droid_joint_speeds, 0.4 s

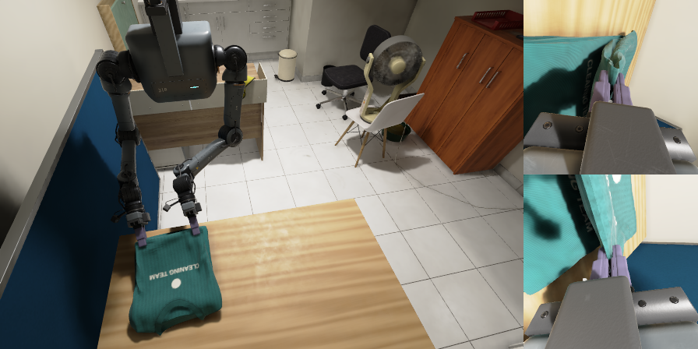R joints -2 10 -6 95 -10 -29 -75, 594 -218 901, 86 17 -49, 49 3 87, 7. L joints 21 -5 -63 68 61 -42 103, 582 -8 900, 85 17 -49, 49 3 87, 9. Torso joints 519. Base. Camera 1139 151 1838, -65 13 -75, 19 98 1

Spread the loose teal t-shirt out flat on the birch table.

[-0.13, 0.02, -0.02, -0.03, 0.05, 0.19, -0.03, 0.95, -0.10, -0.01, -0.05, -0.07, 0.03, 0.15, 0.08, 0.94, 0.000, 0.000, 0.000, 0.000]
